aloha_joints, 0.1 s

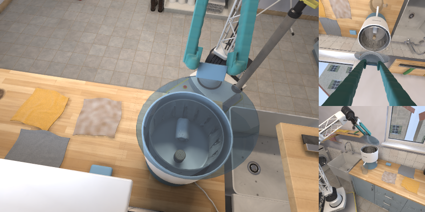R joints -11 -1 66 26 74 -31, 736 312 634, 53 53 -66, -71 71 0, 60. Torso joints 190. Camera 995 444 913, -32 -35 -88, -80 60 5
[-0.201, -0.025, 1.144, 0.448, 1.298, -0.541, 0.32, 0.190]

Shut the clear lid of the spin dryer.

[-0.174, -0.072, 1.238, 0.440, 1.303, -0.582, 0.30, 0.190]
